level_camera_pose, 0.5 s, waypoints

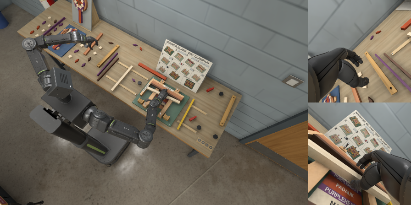R 74 1293 632, 28 86 42, 48 -51 71, 40, tips 12 13 104, 20 65 105, 6 65 105, -9 33 55, -18 33 50. L -496 1125 984, 0 100 0, -58 0 -81, 41, tips 13 -13 104, 20 -66 105, 5 -66 105, -9 -34 55, -18 -32 50. Base. Camera 1355, 0 92 39, 100 0 0
R518823408528586542548449571040t500500500i500500500m500500500r500500500l500500500 L376781496500600500442500419041t500500500i500500500m500500500r500500500l500500500 B500500500

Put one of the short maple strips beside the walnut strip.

R521823412529586542548449571039r500500499 L376781496500600500442500419040m500501500 B500501500
